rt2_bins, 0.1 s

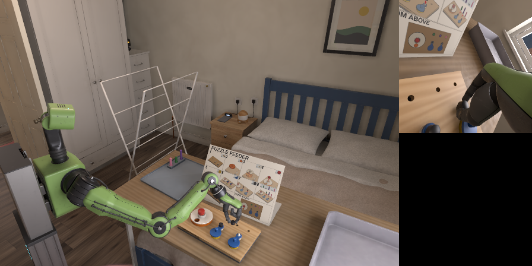R 559 -548 91, -22 -22 -95, 72 -70 -1, 6, tips 16 33 124, 15 62 125, 7 45 63, -10 43 56. Base. Camera -174 -1164 995, 59 67 -44, 74 -67 -2

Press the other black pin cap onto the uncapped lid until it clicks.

0 127 117 125 129 127 121 255 128 129 128 128 126 128 128 128 128 128 128 127 128 128 128
